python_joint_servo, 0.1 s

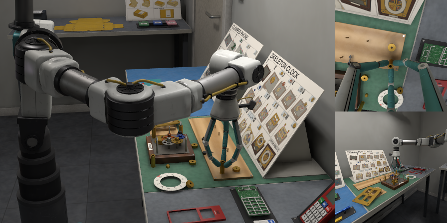R joints 90 61 -82 94 -93 93 -33, 552 -311 44, 0 0 -100, -41 -91 0, 11, tips 0 -13 199, 10 6 200, -10 6 199. Torso joints 260. Camera 180 -1413 683, 17 91 -38, 98 -19 -1
arm.servo_j([1.572, 1.069, -1.427, 1.638, -1.632, 1.618, -0.585])
arm.gripper.move(0.011)
arm.move_thumb(0.000, -0.013, 0.199)
arm.move_index(0.010, 0.006, 0.200)
arm.move_middle(-0.010, 0.006, 0.199)
torso.move(0.260)

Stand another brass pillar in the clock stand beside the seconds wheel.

arm.gripper.move(0.006)
arm.move_thumb(0.000, -0.012, 0.199)
arm.move_index(0.007, 0.004, 0.199)
arm.move_middle(-0.008, 0.005, 0.199)
